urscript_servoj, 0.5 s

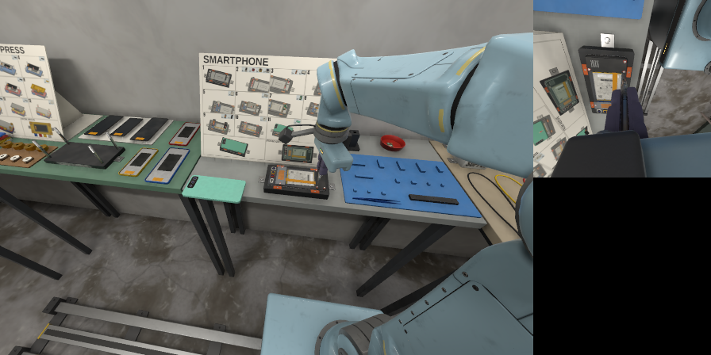R joints -24 -2 -4 110 -26 86 69, 388 114 100, 0 -2 -100, -96 -28 0, 7. Torso joints 258. Base. Head 8 46. Camera 19 196 426, 69 10 -72, 14 -99 0
servoj([-0.4139, -0.0263, -0.0699, 1.9128, -0.4523, 1.4943, 1.2030])
rq_move(230)
set_torso([0.258])
set_base([0.000, 0.000, 0.0000])
set_head([0.1406, 0.8022])

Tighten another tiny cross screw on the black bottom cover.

servoj([-0.3790, -0.0235, -0.0524, 1.9244, -0.4391, 1.4878, 2.1619])
rq_move(253)
